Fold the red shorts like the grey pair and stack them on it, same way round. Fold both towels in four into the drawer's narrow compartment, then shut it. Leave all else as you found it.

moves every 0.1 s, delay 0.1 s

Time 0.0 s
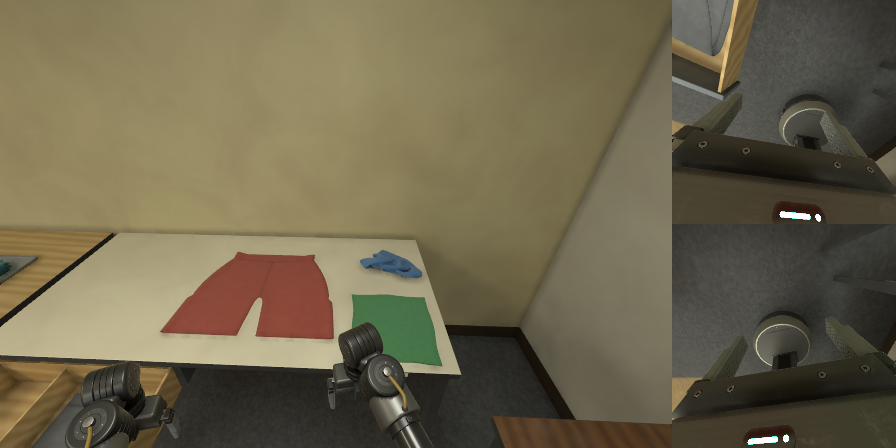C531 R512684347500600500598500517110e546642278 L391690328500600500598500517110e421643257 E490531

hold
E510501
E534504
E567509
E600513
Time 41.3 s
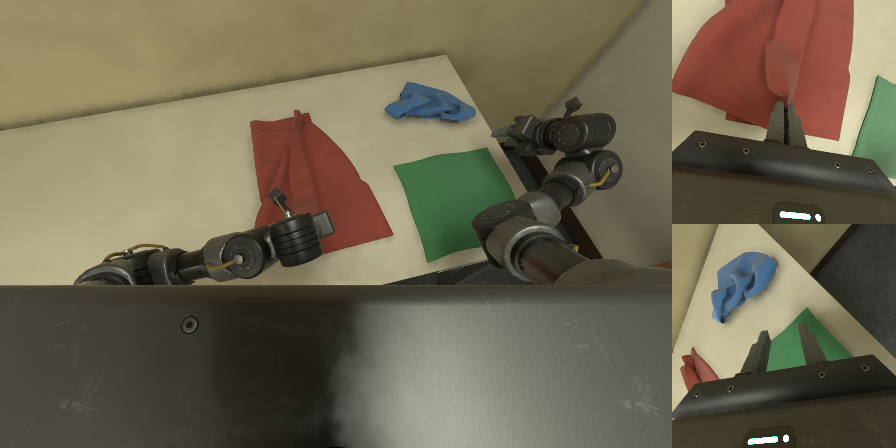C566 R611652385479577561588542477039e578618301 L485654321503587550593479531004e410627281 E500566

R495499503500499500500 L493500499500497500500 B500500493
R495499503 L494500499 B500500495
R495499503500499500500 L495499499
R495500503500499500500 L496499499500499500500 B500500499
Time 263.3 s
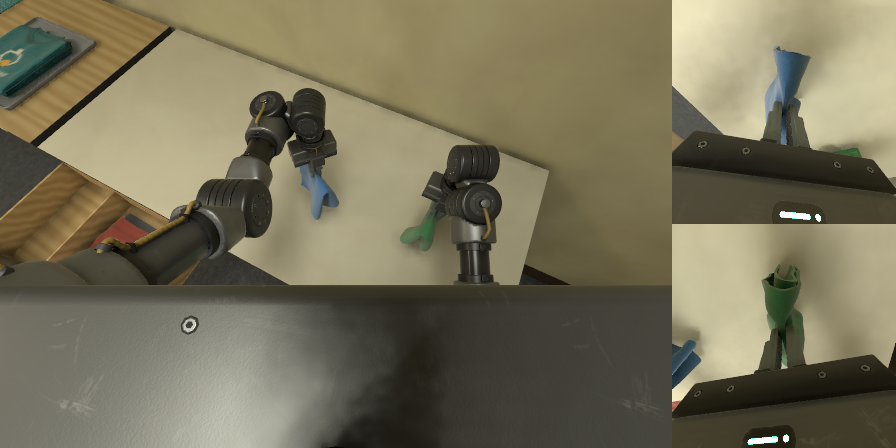C566 R565667334500600501588500452008e565638261 L485666365500600499593500537008e457608309 E500566

hold
hold
hold
hold
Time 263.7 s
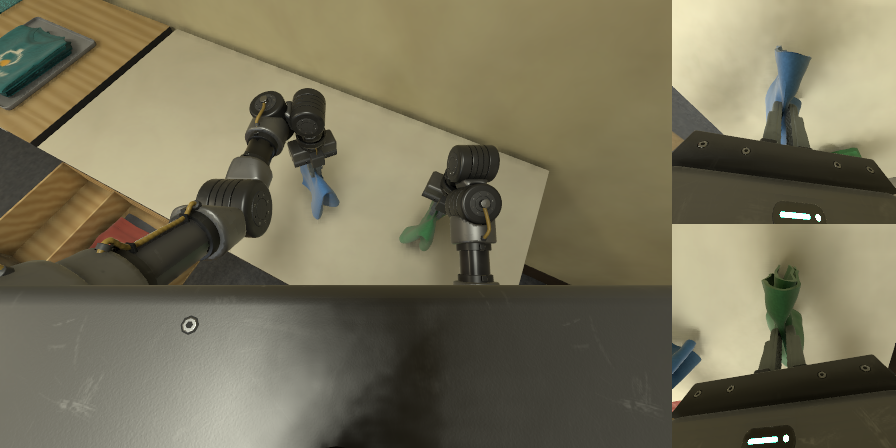C566 R565667334500600501588500452008e565638261 L485666365500600499593500537008e457608309 E500566

hold
hold
hold
hold
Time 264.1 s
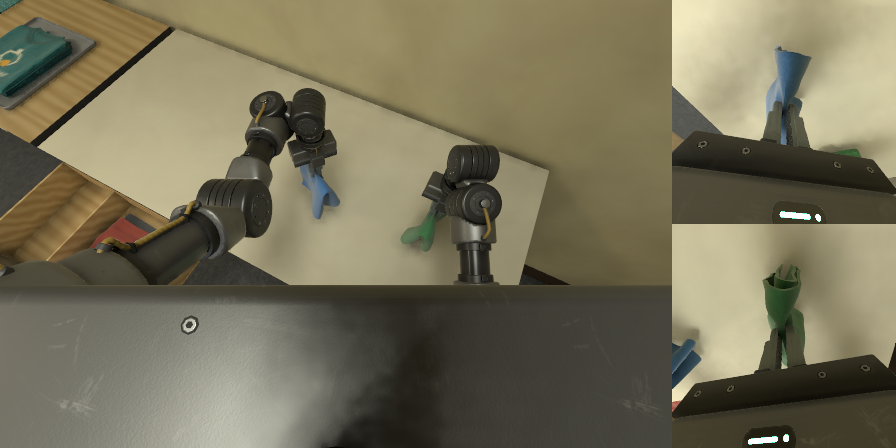C566 R565667334500600501588500452008e565638261 L485666365500600499593500537008e457608309 E500566

hold
hold
hold
hold
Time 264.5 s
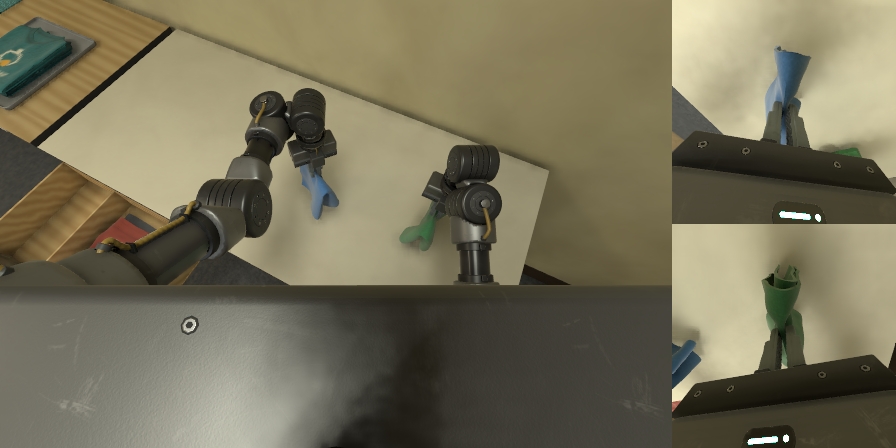C566 R565667334500600501588500452008e565638261 L485666365500600499593500537008e457608309 E500566

hold
hold
hold
hold
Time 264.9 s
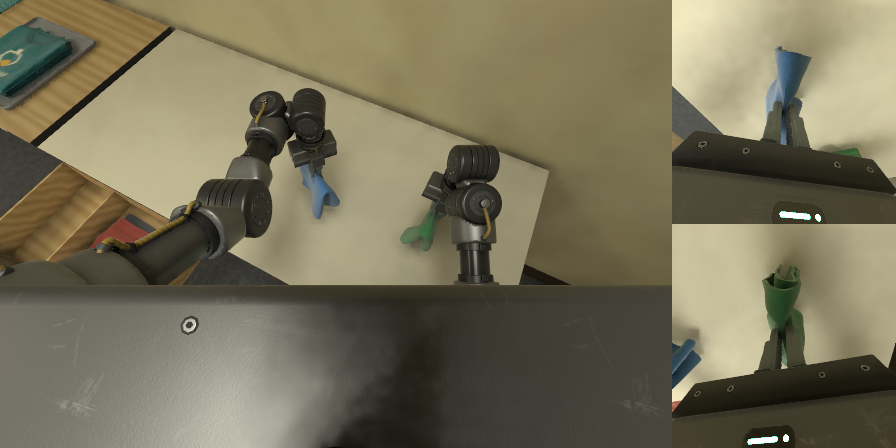C566 R565667334500600501588500452008e565638261 L485666365500600499593500537008e457608309 E500566

hold
hold
hold
hold
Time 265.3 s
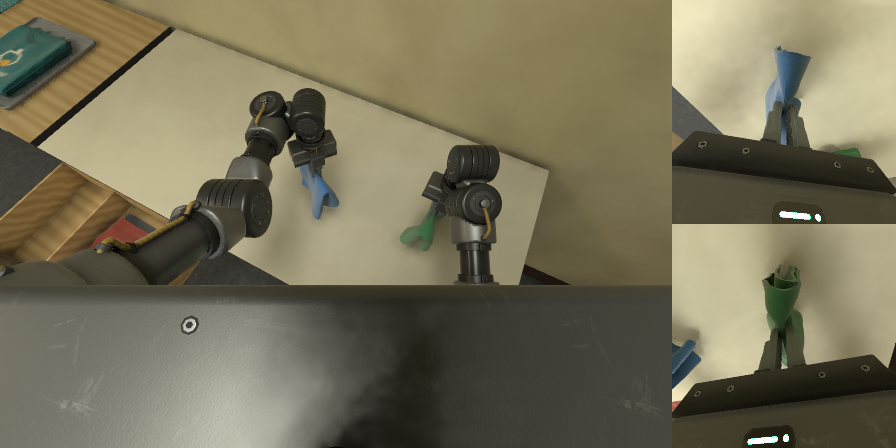C566 R565667334500600501588500452008e565638261 L485666365500600499593500537008e457608309 E500566

hold
hold
hold
hold
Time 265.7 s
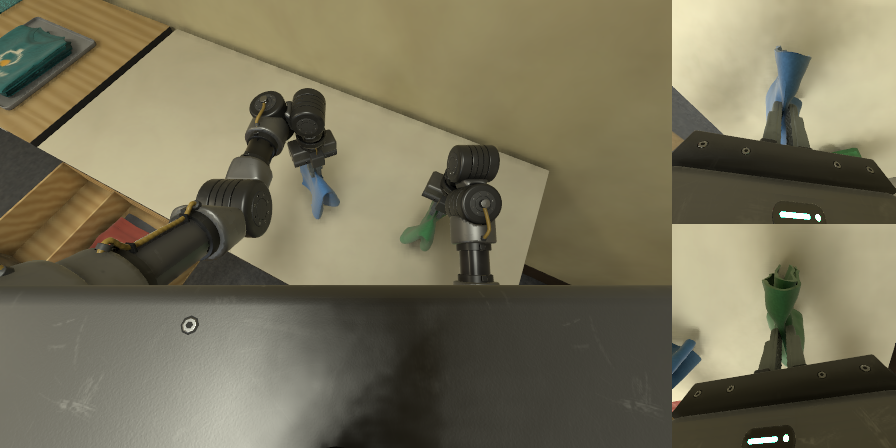C566 R565667334500600501588500452008e565638261 L485666365500600499593500537008e457608309 E500566

hold
B500500503
B500500509
B500500517
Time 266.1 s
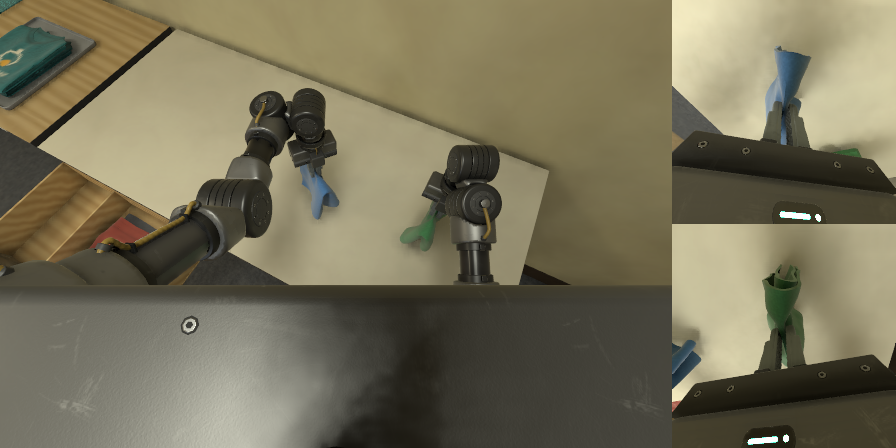C566 R565667334500600501588500452008e565638261 L485666365500600499593500537008e457608309 E500566

B500500524
L498500500 B500500532
R499499501 B500500540
R499500501499499500500 L498500500 B500500547
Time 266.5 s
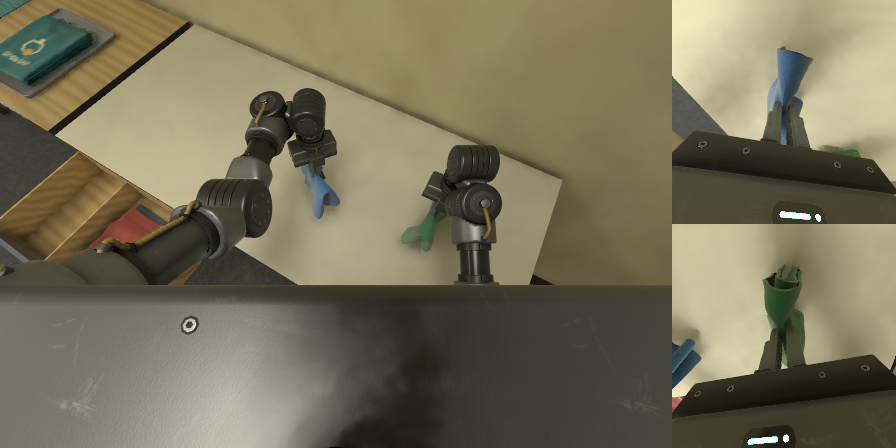C566 R565667334500600501588500452008e565638261 L485666365500600499593500537008e457608309 E500566

B500500553
R499500500 B500500558
B500500565
B500500571
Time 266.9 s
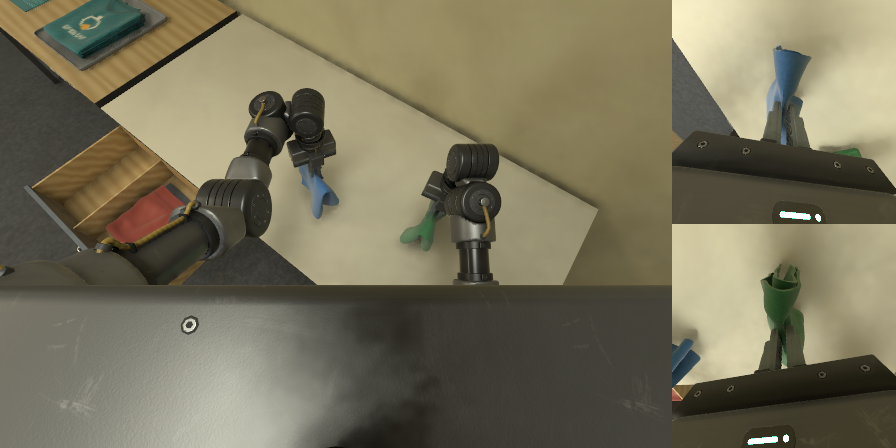C566 R565667335500600500588500453008e565638261 L485667365500600499593500537008e457608309 E500566

L499499500 B500500575
R499499500 B500500578
B500500583
L499500499 B500500585
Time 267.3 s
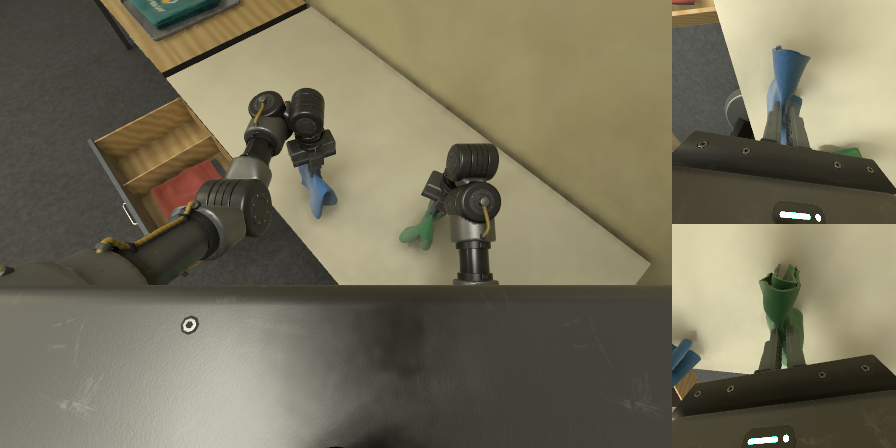C566 R565667335500600500588500453008e565638262 L485666366500600499593500537008e457608309 E500566

B500500588
B500500588
B500500589
B500500590
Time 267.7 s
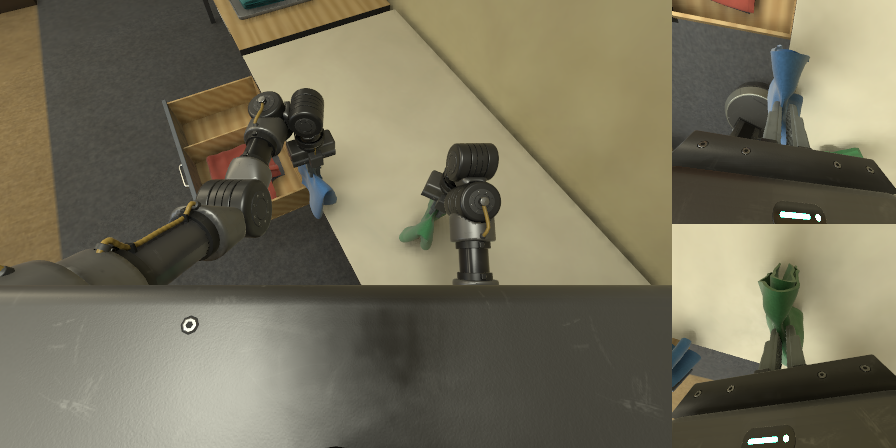C566 R565666335500600500588500453008e565638262 L485667365500600499593500537008e457608308 E500566

B500500589
B500500588
B500500586
B500500584
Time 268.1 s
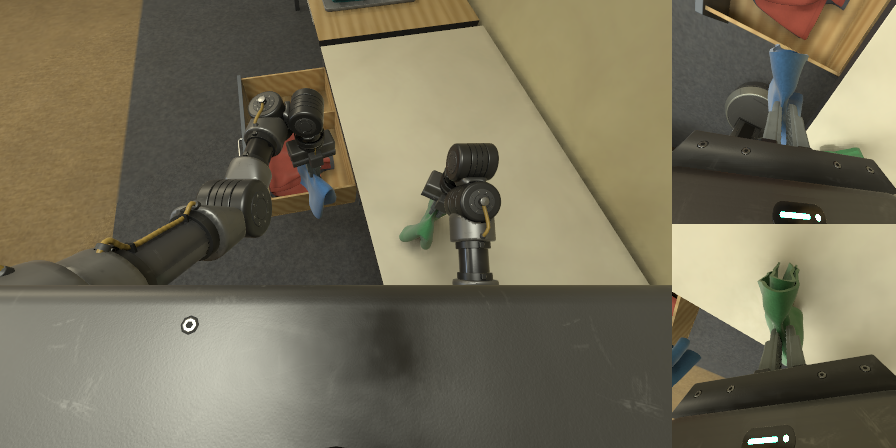C566 R565667335500600500588500453008e565638262 L485667365500600499593500537008e457608308 E500566

B500500580
B500500576
B500500572
B500500566
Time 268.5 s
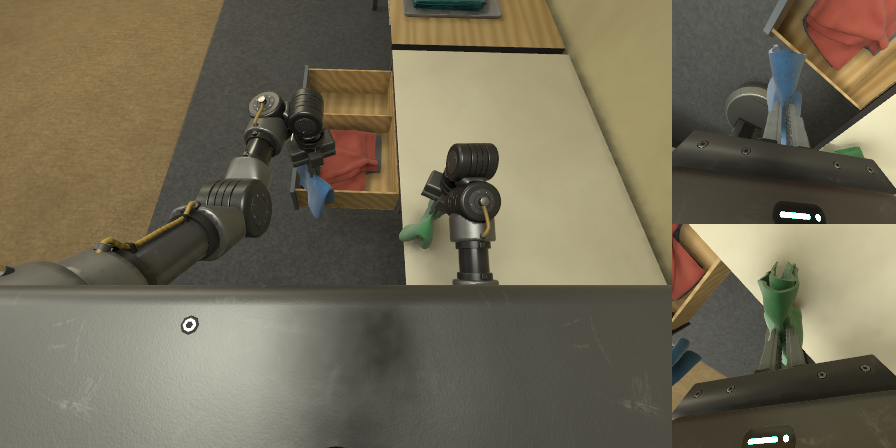C566 R565666335500600500588500453008e565638262 L485667365500600499593500537008e457608309 E500566

L501500500 B500500561
B500500555
L501499500 B500500548
R501500499 B500500541
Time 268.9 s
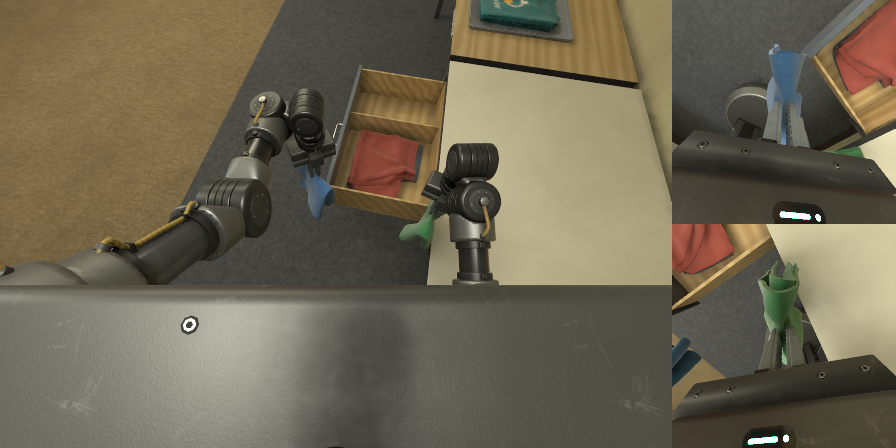C566 R565666335500600500588500453008e565638262 L485667366500600499593500537008e457608309 E500566

B500500534
B500500528
L501500500 B500500520
L501500500 B500500511
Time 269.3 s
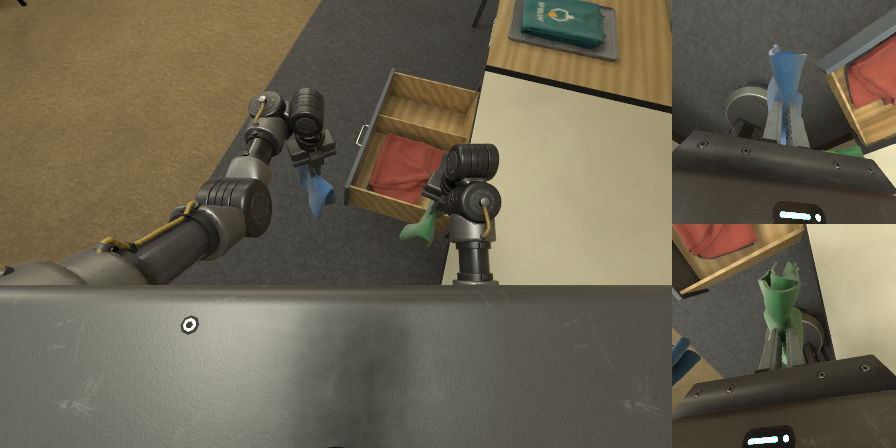C566 R565667335500600500588500453008e565638261 L485666366500600499593500537008e457608309 E500566

R501500499
B500500502
B500500502
R500499500 B500500504
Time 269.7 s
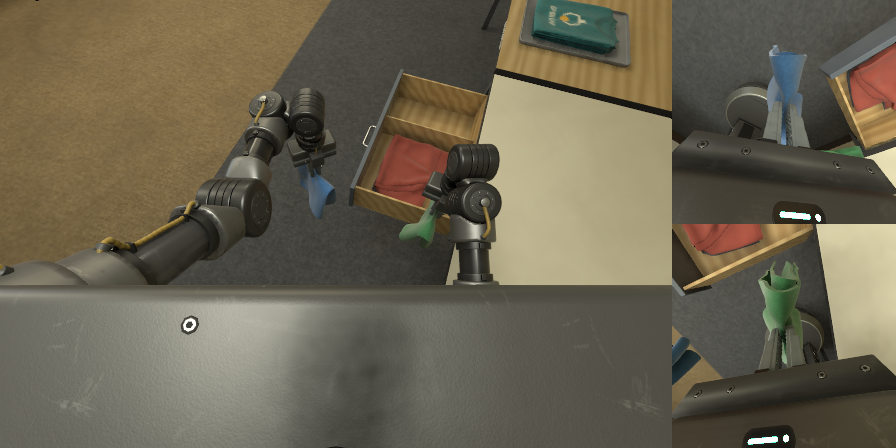C566 R565667334500600500588500453008e565638261 L485666366500600499593500537008e457608309 E500566

L500500500 B500500505
B500500508
B500500509
B500500511
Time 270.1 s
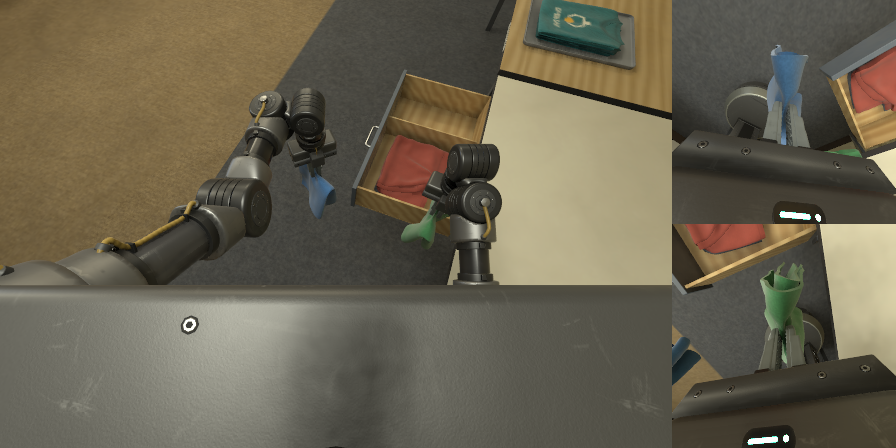C566 R565666335500600500588500453008e565638261 L485667366500600499593500537008e457608309 E500566

B500500511
B500500513
B500500514
B500500516
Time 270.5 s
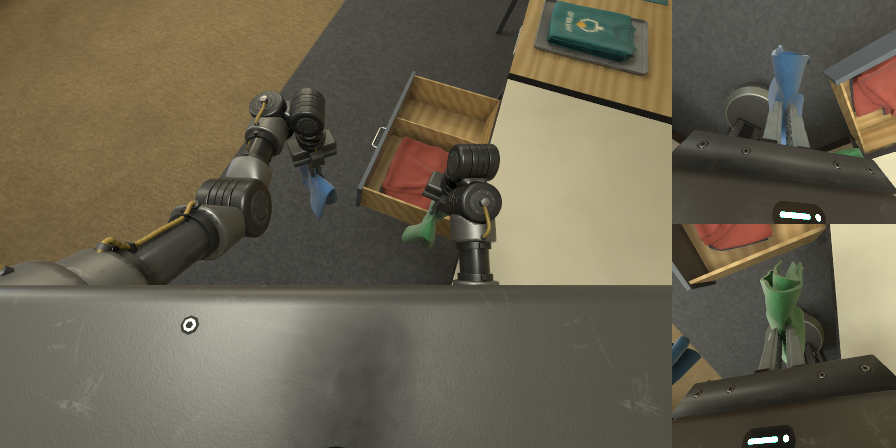C566 R565666335500600500588500453008e565638261 L485666366500600499593500537008e457608309 E500566

B500500516
B500500517
B500500517
B500500518
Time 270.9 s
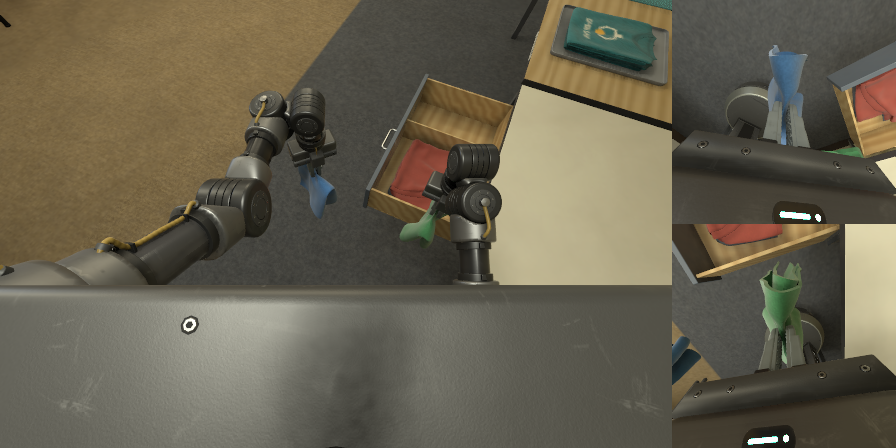C566 R565666335500600500588500453008e565638261 L485666366500600499593500537008e457608309 E500566

B500500519
B500500519
B500500519
B500500519
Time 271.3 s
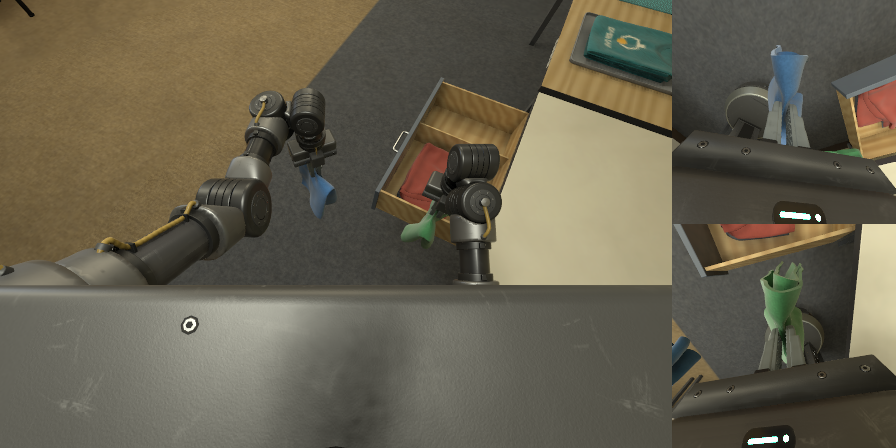C566 R565666335500600500588500453008e565638261 L485667366500600499593500537008e457608309 E500566

B500500518
B500500518
B500500518
B500500518
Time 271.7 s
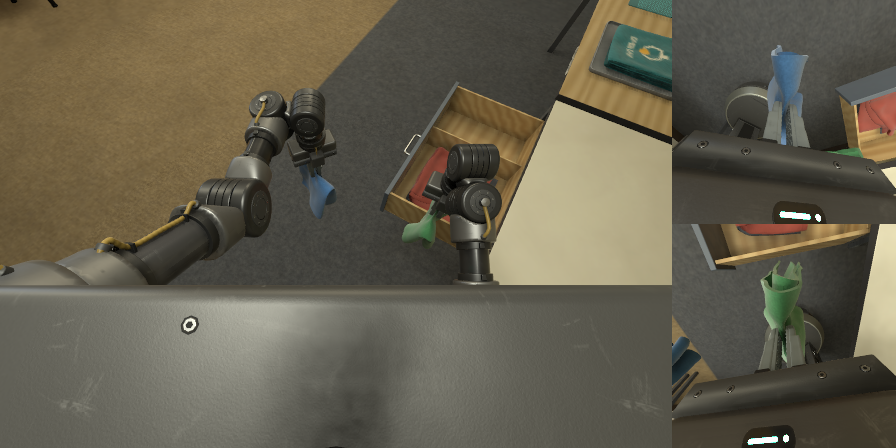C566 R565666335500600500588500453008e565638261 L485666366500600499593500537008e457608309 E500566

B500500517
B500500516
B500500514
B500500513
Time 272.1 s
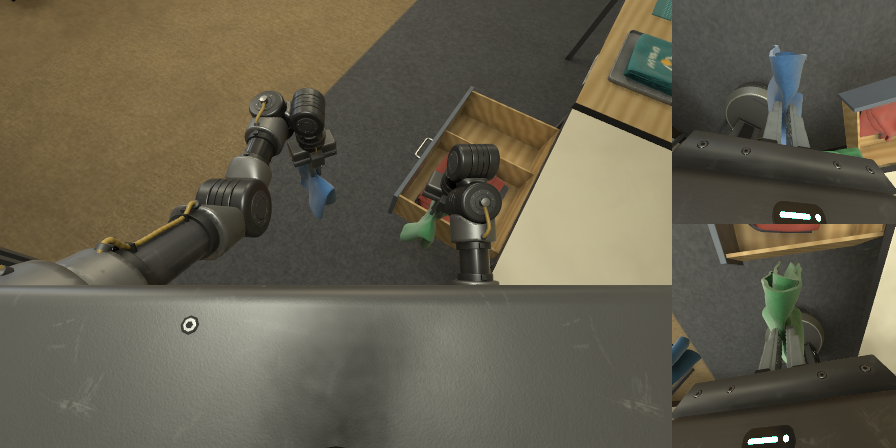C566 R565666335500600500588500453008e565638261 L485667366500600499593500537008e457608309 E500566

B500500512
B500500511
B500500510
B500500508
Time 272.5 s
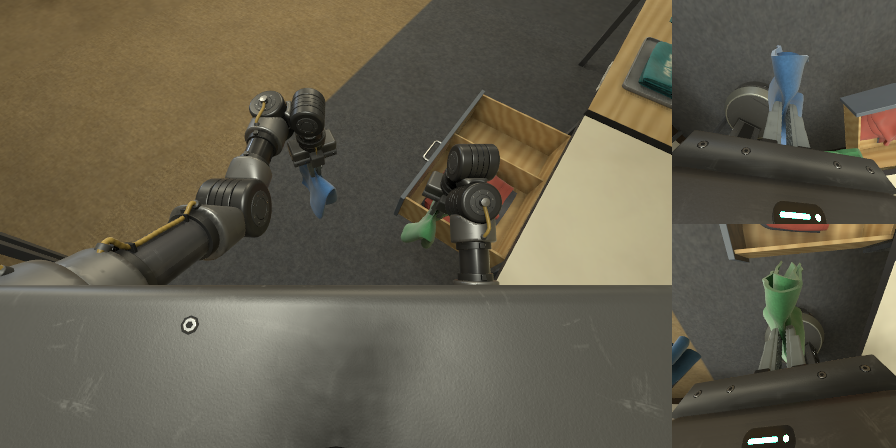C566 R565666335500600500588500453008e565638261 L485666366500600499593500537008e457608309 E500566

B500500507
B500500505
B500500503
hold
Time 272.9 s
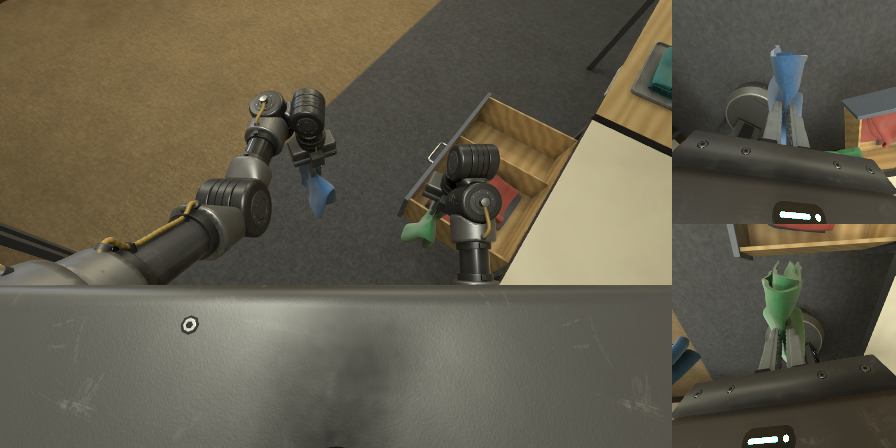C566 R565666335500600500588500453008e565638261 L485666366500600499593500537008e457608309 E500566

hold
hold
hold
hold
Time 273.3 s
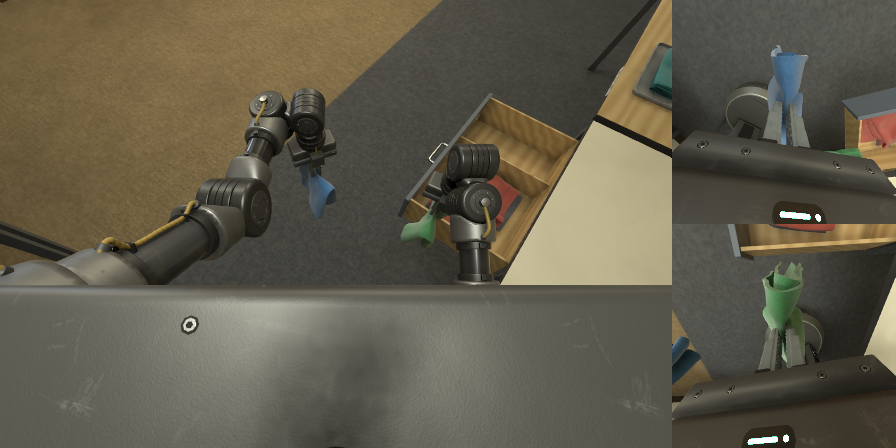C566 R565666335500600500588500453008e565638261 L485666366500600499593500537008e457608309 E500566

hold
hold
hold
hold
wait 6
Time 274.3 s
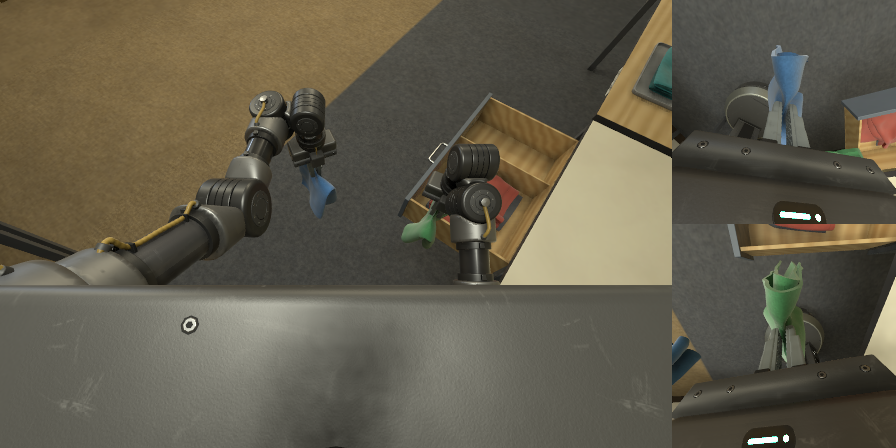C566 R565666335500600500588500453008e565638261 L485666366500600499593500537008e457608309 E500566

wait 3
B505500500
B517500500
B533500500
B547500500
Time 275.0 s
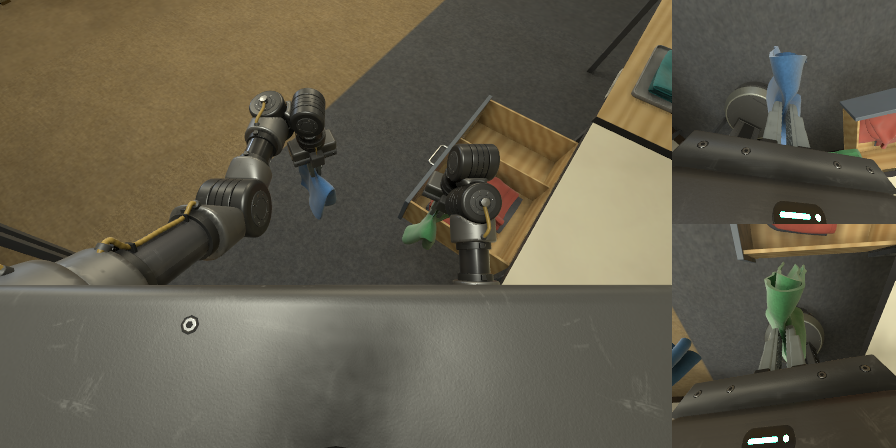C566 R565666336500600501588500453008e565638262 L485666367500600500593500537008e457609310 E500566

B554500501
B554500501
B547500500
B535500500
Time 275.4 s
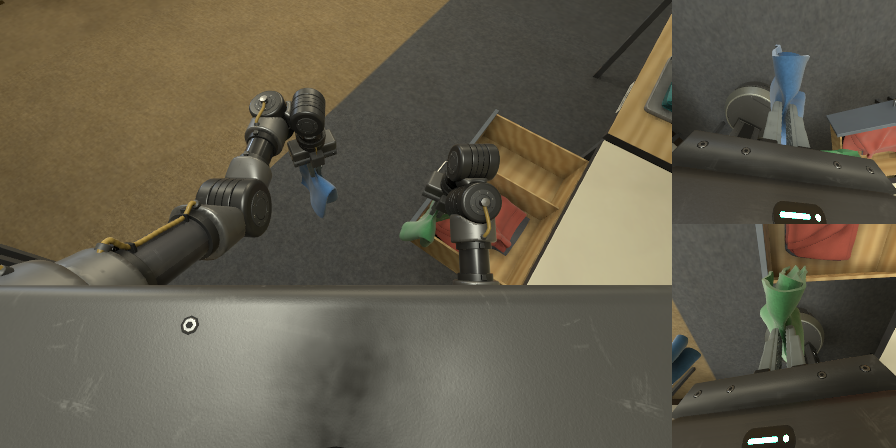C567 R565667334500600499588500453008e565637257 L485667365500600498593500537008e457608304 E500566

B519500500
B509500507
B514500520
R499499499 B528501538
